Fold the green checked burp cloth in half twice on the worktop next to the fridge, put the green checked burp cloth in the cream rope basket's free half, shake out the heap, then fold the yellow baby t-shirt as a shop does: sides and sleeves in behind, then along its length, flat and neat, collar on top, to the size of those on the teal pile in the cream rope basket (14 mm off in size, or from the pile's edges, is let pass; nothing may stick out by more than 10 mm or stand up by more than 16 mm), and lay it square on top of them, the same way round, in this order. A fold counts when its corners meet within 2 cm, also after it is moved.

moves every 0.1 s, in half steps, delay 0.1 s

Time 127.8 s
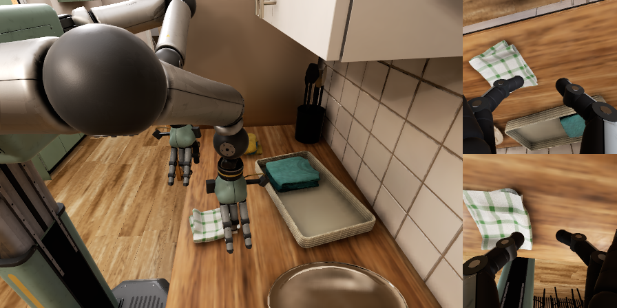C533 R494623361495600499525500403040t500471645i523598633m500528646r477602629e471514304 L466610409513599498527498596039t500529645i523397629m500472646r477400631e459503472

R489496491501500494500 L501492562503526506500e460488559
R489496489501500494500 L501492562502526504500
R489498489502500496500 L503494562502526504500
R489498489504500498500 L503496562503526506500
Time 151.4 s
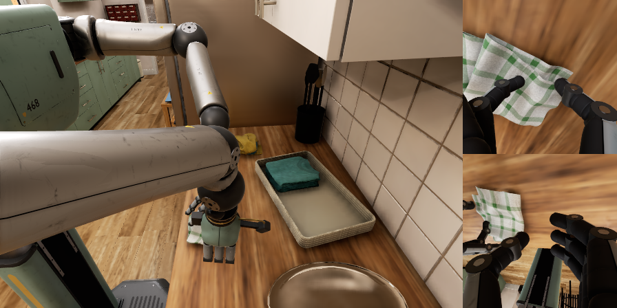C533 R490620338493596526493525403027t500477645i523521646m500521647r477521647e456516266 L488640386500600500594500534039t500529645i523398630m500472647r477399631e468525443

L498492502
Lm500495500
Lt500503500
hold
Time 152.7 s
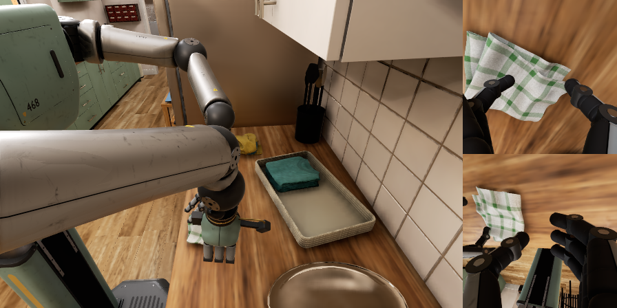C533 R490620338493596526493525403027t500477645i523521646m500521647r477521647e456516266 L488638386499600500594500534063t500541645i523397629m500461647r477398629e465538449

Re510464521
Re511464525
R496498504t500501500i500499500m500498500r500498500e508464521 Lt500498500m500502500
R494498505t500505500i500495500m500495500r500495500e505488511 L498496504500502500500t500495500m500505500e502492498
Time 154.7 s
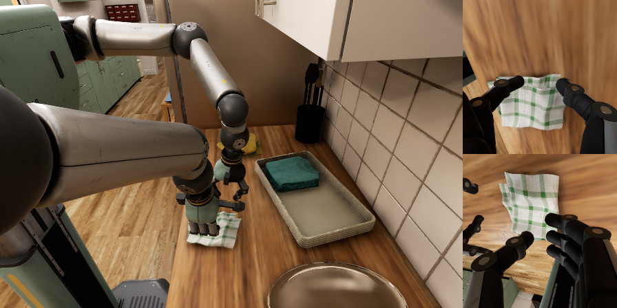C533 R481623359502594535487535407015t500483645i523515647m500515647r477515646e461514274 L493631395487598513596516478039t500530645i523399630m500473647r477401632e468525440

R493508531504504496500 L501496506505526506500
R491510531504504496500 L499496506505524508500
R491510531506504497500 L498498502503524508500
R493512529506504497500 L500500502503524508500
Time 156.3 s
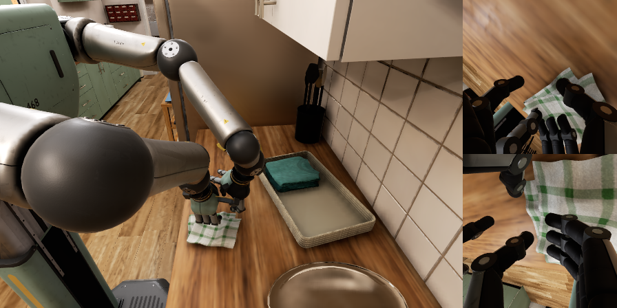C533 R481640382509591541483542411015t500483645i523515647m500515647r477515646e468529292 L494637394474590535550543425039t500530645i523399630m500473647r477401632e463532408

R499506508e505492513 L494504501500506502500
R501500506e503494506 L496500502
R498500502e500502502
Re500502502
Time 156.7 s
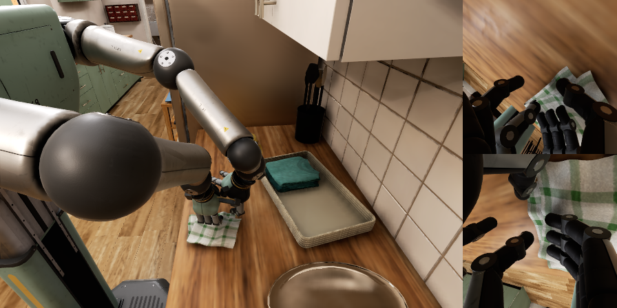C533 R481642384510591541483542411015t500483645i523515647m500515647r477515646e469529295 L494638393474589536545545423039t500530645i523399630m500473647r477401632e462536405

hold
hold
L494504505
L494510505
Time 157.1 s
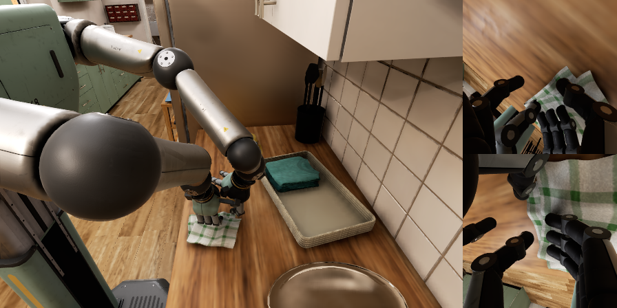C533 R481642384510591541483542411015t500483645i523515647m500515647r477515646e469530295 L494638393474589536545545423039t500530645i523399630m500473647r477401632e462536405

L494512505
L496512504
L494508505
hold
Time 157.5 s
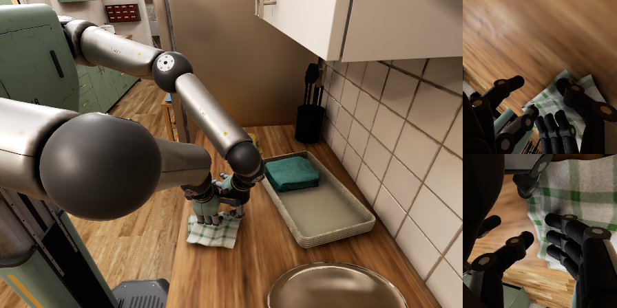C533 R481642384510591541483542411015t500483645i523515647m500515647r477515646e469530295 L494641394473589536545545423039t500530645i523399630m500473647r477401632e461538404

L494500503500500500500
hold
L494502505
hold
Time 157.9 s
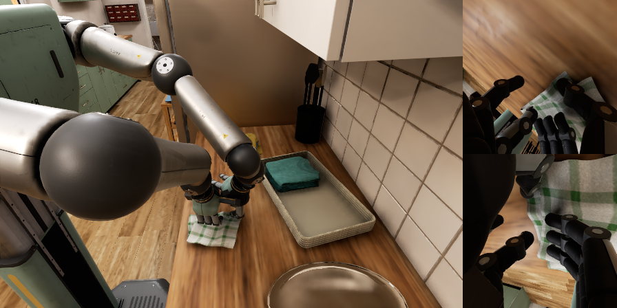C533 R481642384510591541483542411015t500483645i523515647m500515647r477515646e469530295 L493642394473589536545545423039t500530645i523399630m500473647r477401632e461539403

hold
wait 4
R498502502 L494500505
R498508502e503498510
R498512502
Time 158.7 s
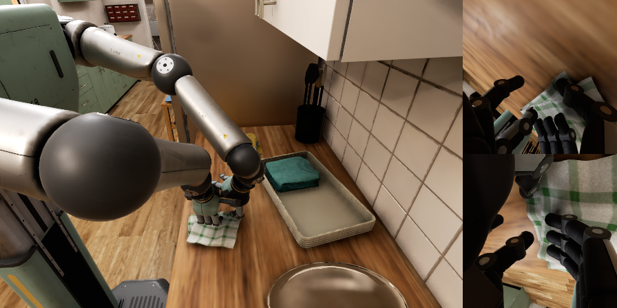C533 R481642384510591541483542411015t500483645i523515647m500515647r477515646e469530295 L493642394473589536545545423039t500529645i523399630m500473647r477401632e461539404

R498512502e503498514 Lt500502501
R498512502
R498508502e503496514
hold
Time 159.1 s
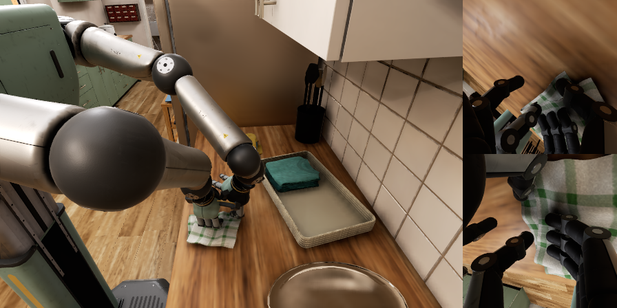C533 R481645384510591541483542411015t500483645i523515647m500515647r477515646e470529297 L493642394473589536545545423038t500529645i523399630m500473647r477401632e461539404

R498500502
R498502502
hold
R498500502 Lt500503500
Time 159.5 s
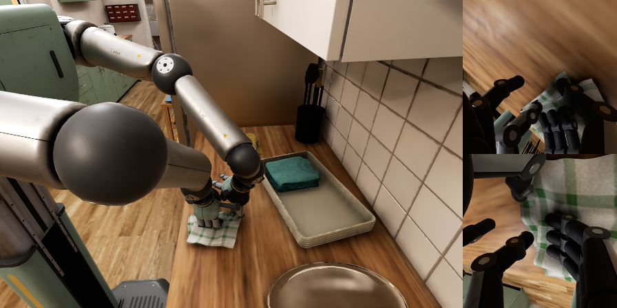C533 R481646384510591541483542411015t500483645i523515647m500515646r477515646e470529298 L493642394474589536545545423038t500529645i523399630m500473647r477401632e461539404

hold
R496500502500498500500r500501501
R494500505500494500500 Lt500503501
R490500505500492500500e503492510
R488500503500490500500r500502501
R488500503500490500500
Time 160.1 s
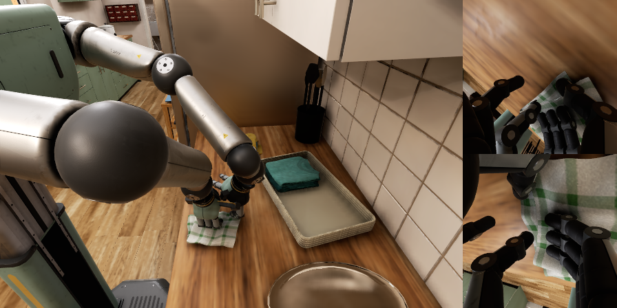C533 R481646385508591541486542410015t500483645i523515647m500515646r477514646e470528299 L493642394473589536545545423039t500529645i523399630m500473647r477400632e461539404

R490500505500492500500
R490500505500492500500i500501500m500500501
R490500503500490500500
R490500503500490500500r500503501
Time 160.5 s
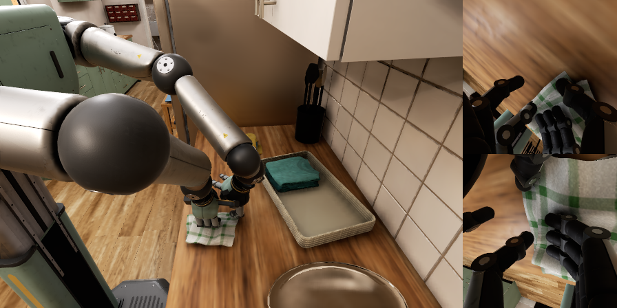C533 R479646385505591542492542410015t500483645i523515647m500515646r477514647e471527300 L493642394473589536545545423039t500529645i523399630m500473647r477400632e461539404

R488500503500490500500
R489500505500490500500m500501500 Lt500504501
R490498505500490500500
R490498505500492500500
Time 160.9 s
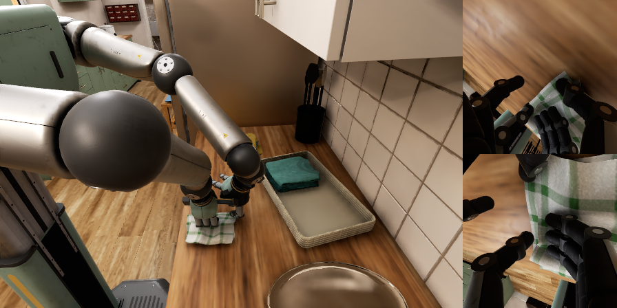C533 R477646386502591542499542409014t500483645i523515646m500514647r477515647e471527301 L493642394473589536545545423039t500529645i523399630m500473647r477400632e461539404

R490500505500492500500m500501500r500503500
R490500503500492500500
hold
Ri500499500
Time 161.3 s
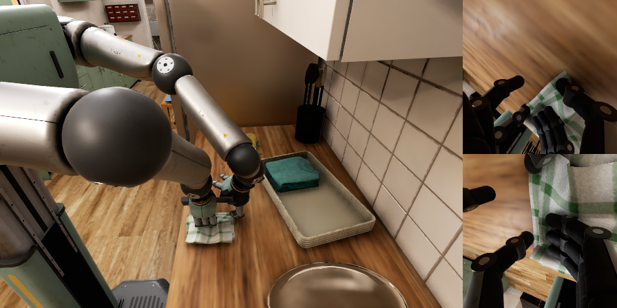C533 R475646386499591542504542409014t500483645i523516646m500515647r477516646e471526302 L493642394473589536545545423039t500529645i523399630m500473647r477400632e461539404

hold
Rr500501501
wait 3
L494498505
Ri500501500m500501500 L495494507
L495492507
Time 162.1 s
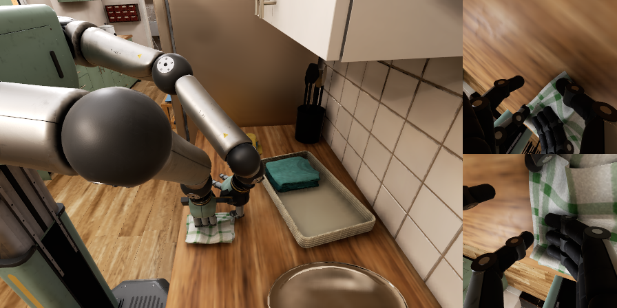C533 R475646386499591542505542409014t500483645i523515646m500515647r477516647e471526302 L493642394474589536545545423039t500530645i523399630m500473647r477400632e461538404

L495488509
Rr500501501 L495486513t500499499
L496484515t500498499
L494484515t500497499
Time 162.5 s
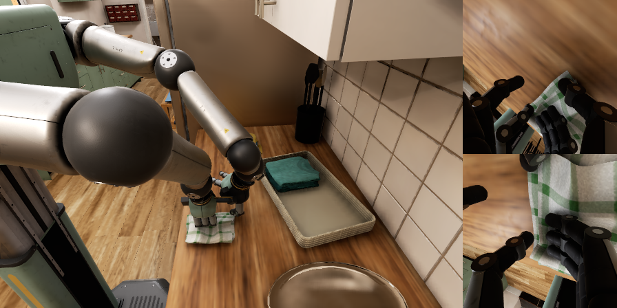C533 R475646386499591542505542409015t500483645i523515646m500515646r477516647e471526302 L493640395474589536545545423042t500532646i523399630m500473647r477400632e462536407

R498498502 L494486519500494498500
Rr500501500e497514488 L494484519497486492500
R498494502 L492482523495478487500e520460570
R498488500e496508484 L489482525492472483500
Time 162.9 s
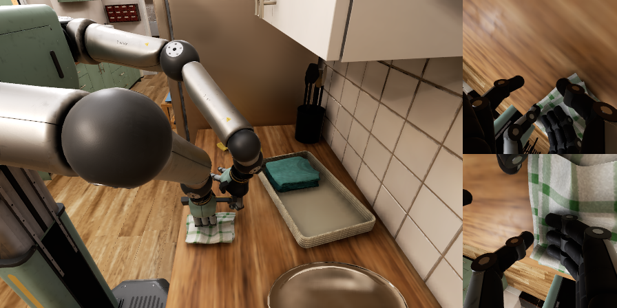C533 R475645386499591542505542409015t500483645i523515646m500515647r477516647e471527301 L493638398474590535548544424040t500530645i523399630m500473647r477400632e465532415

R498482500e496504484 L485480528492468481500
R496482498r500499500e496502484 L483482528490468481500
R498478498e496500482 L483482528490468481500
R498478496e496498480 L483486528490468483500
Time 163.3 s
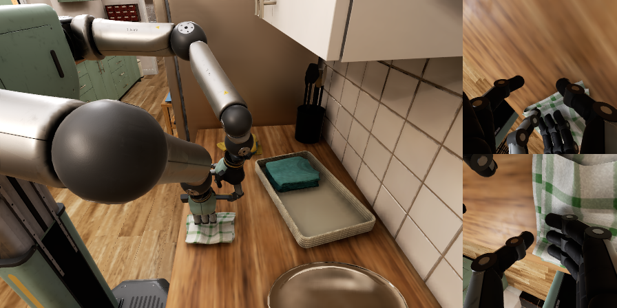C533 R475642386499591542505542409015t500483645i523516646m500516647r477516647e470528297 L491634404481595524571530436039t500530645i523399630m500473647r477400632e468524436

R497478494 L484490524490468485500
R499478494498502500500 L486494522488468485500
R499480488496504500500 L488496519483470490500
R496480484496506500500 L488498521477470496500
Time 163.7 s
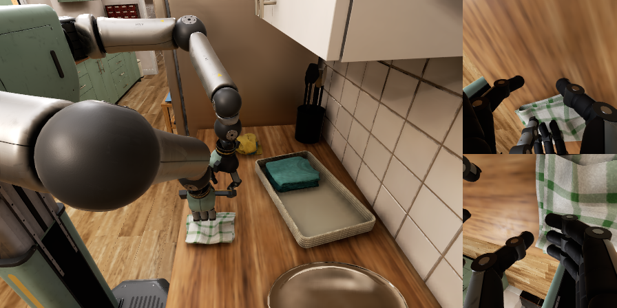C533 R475638385499591542504542409015t500483645i523516646m500516647r477515647e469526294 L488632409489599512587515454039t500530645i523399630m500473647r477400632e466522455

R498478478496506502500 L490500521476470499500
R497480470496506502500 L488502519476472499500
R496480462496506502500 L488502515475472497500
R497478456494506503500 L489502513475470497500
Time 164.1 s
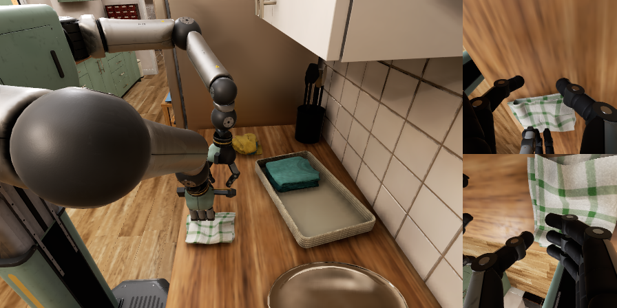C533 R475634380500592539500539408015t500483645i523516646m500516647r477515647e469523291 L486632413491599493596507472039t500530645i523399630m500473647r477400632e460525473

R495480456494504503500 L491504513477472496500
R497480458496504502500 L491506513478474498500
R498484462496504502500 L491506509482480498500
R499488470498504500500 L492506505486484498500
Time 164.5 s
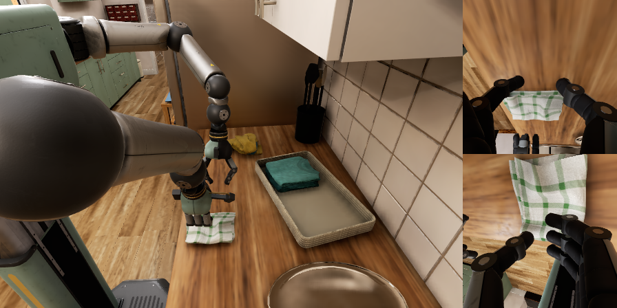C533 R475629371500593536495536407015t500483645i523516646m500516647r477515647e466518284 L485633416496596474600502493039t500530645i523399630m500473647r477400632e450529488

R498492478498502500500 L494504503490488499500
R498494484 L496502502494492499500
R497496492 L498500500
L498498498498500500500
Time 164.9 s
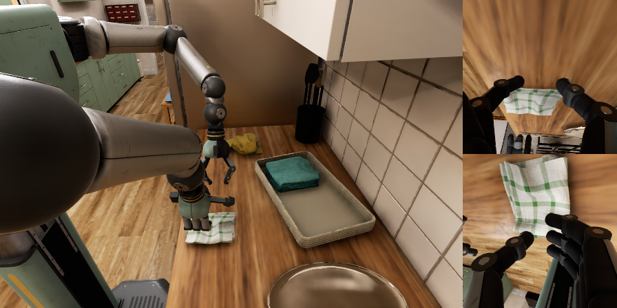C533 R475628366500594534494534406015t500483645i523516646m500516647r477515647e464516280 L484634417500594466600500502039t500530645i523399630m500473647r477400632e444532494

L498498498
hold
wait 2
R498498496 L498498498
L498498496
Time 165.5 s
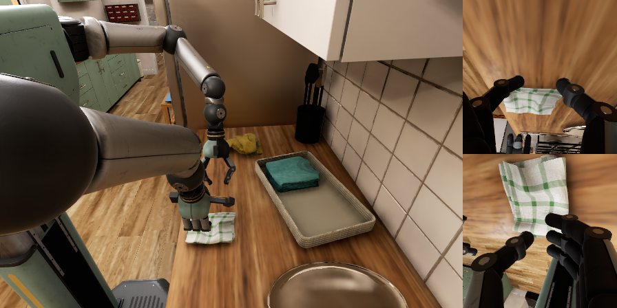C533 R475627366500594534494534406015t500483645i523516646m500516647r477515647e464516280 L484634417500594465600501502039t500530645i523399630m500473647r477400632e444532494

hold
hold
hold
R498498496500502500500t500496500i500503500m500503500r500504500 L498498496502504498500t500503500m500496500
R497496490500504500500t500493500i500507500m500507500r500507500 L495496494502506498500t500504500
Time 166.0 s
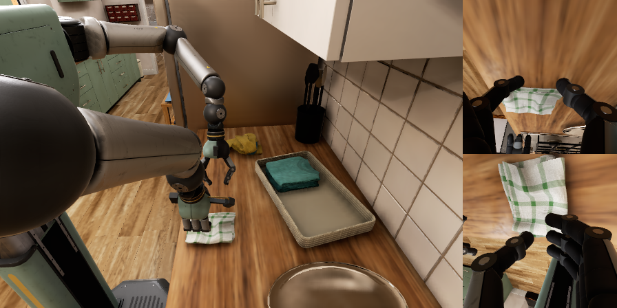C533 R475627365500594534494534406015t500483645i523516646m500516647r477515647e464516279 L484634416500594465600501502039t500530645i523399630m500473647r477400632e444532494

R496494484500506500500t500490500i500510500m500510500r500510500 L495492490504510498500m500496500
R496490480500508500500t500490500i500510500m500510500r500510500 L492488485504516496500
R497488474500510500500 L492486481505522493500e522486478
R495486470500510500500 L490486479507526493500e525484473
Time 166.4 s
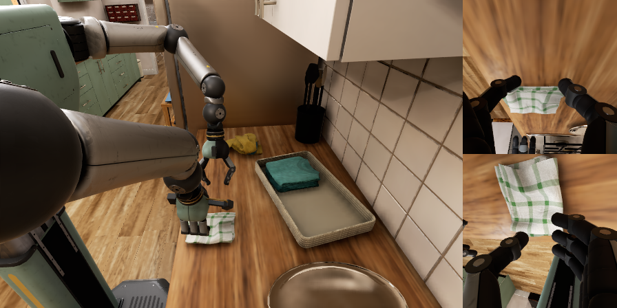C533 R474626363501594534489534407032t500475645i523524646m500524647r477524647e462516276 L484633414500595467600498494046t500533645i523399630m500469647r477400632e446531492

R492486467500512500500 L491486475507530493500e529482469
R492486467500512500500e476512460 L489488475507530493500
R492486467500514500500 L491486475509530491500
R490488467500514500500 L489488475509530491500
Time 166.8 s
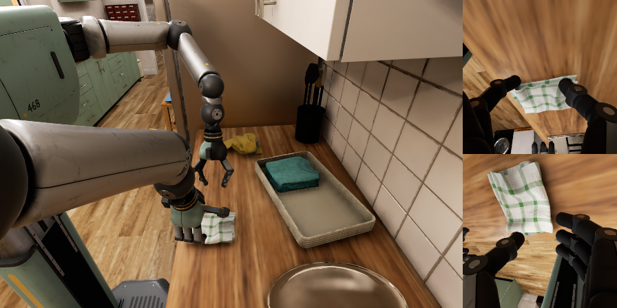C533 R474623356504594534481534408040t500471645i523528646m500528647r477528647e458516269 L482630409498596473596494473047t500533645i523399630m500468647r477400632e451527487

R490490467500512500500 L489490475507532493500
R493490469500512500500 L491492475507532493500
R491490469500514500500 L493492473509530493500
R491492469500514500500 L491494473509530491500
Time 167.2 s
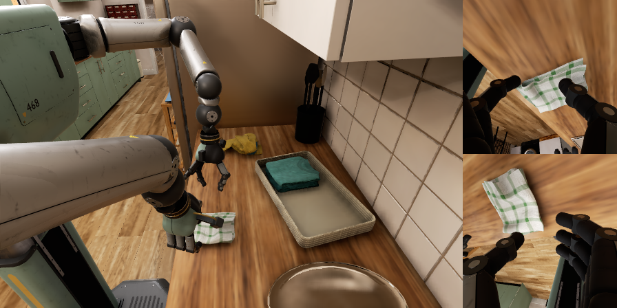C533 R472621349507594534472534410040t500471645i523528646m500528647r477528647e452516261 L480628404498598479586491451047t500533645i523399630m500468647r477400632e456524480

R491494469500514500500 L491496473507532491500
R491496469500514500500 L491496473507530493500
R489496471500514500500 L493498475508530495500
R489498471502514498500 L493500473506530497500
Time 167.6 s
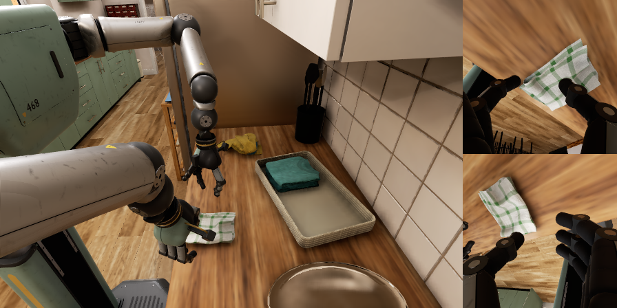C533 R471620342511594533463534414040t500471645i523528646m500528647r477528647e446516254 L479628398500599486572490432047t500533645i523399630m500468647r477400632e461522471

R489500471502514498500 L493500471504532498500
R487500473504516498500e460522466 L493500469504532498500
R487498473504516498500e458524464 L492502467506530497500
R485498473504516500500e459512472 L492504467506530497500
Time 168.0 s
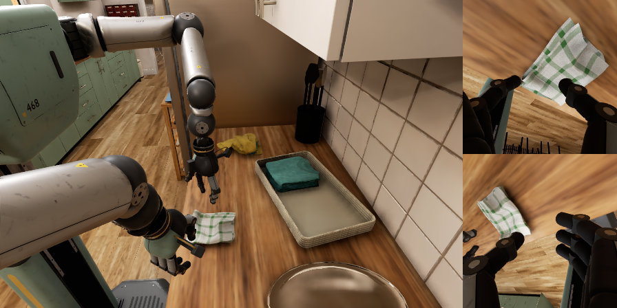C533 R469620335516593533454536419040t500471645i523528646m500528647r477528647e438518247 L478628392499599490554492416047t500533645i523399630m500468647r477400632e464521462

R485498473504516498500 L494506466506530497500
R485500475504516498500 L495506470506530497500
R485498475504516498500 L495506474504530498500
R485498475502516498500 L495508476504530500500
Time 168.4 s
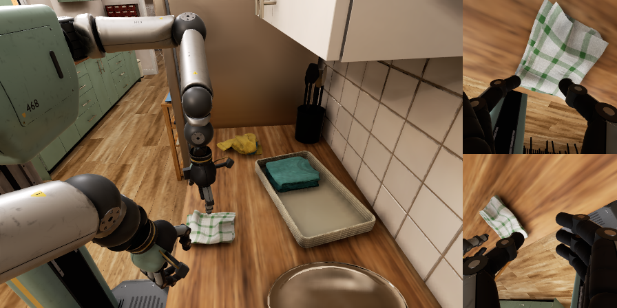C533 R466620329521592533445539426040t500471645i523528646m500528647r477528647e428521241 L477629384499600495533495406047t500533645i523399630m500468647r477400632e467520451

R485498475502516498500 L496510478506530499500
R485500475504516498500e449514477 L496512480506530497500
R485500475504514500500e449516479 L497518486502524498500
R485498477500512500500 L497526490500516498500
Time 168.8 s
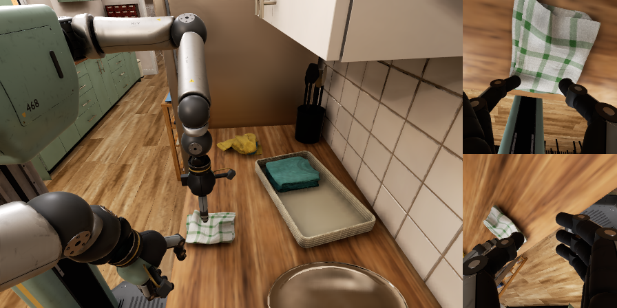C533 R463620323526591533437542434040t500471645i523528646m500528647r477528647e417523236 L476632379499600499511499401047t500533645i523399630m500468647r477400632e468520441

R488498483500512500500 L498534496500508498500
R491498487500510500500 L498534498500504500500
R493498491 L498526500500502500500
R495498494500502500500 L498518500500502500500
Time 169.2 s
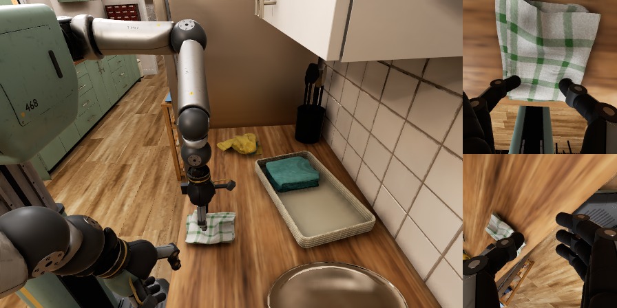C533 R461620318529591531432542440040t500471645i523528646m500528647r477528647e410524234 L476639377500600500503500400047t500533645i523399630m500468647r477400632e468524437

R496498498500502500500
hold
hold
hold
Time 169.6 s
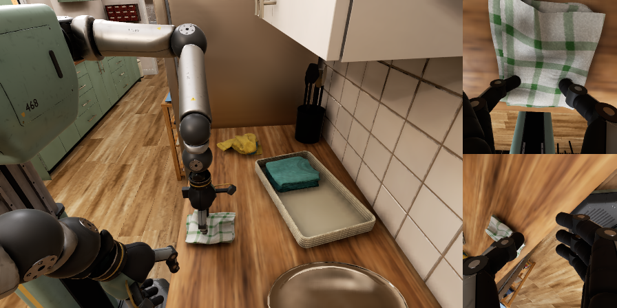C533 R460620317529591530431542441040t500471645i523528646m500528647r477528647e409524233 L476641377500600500502500400047t500533645i523399630m500468647r477400632e468526436

hold
hold
R498498504
L498498504
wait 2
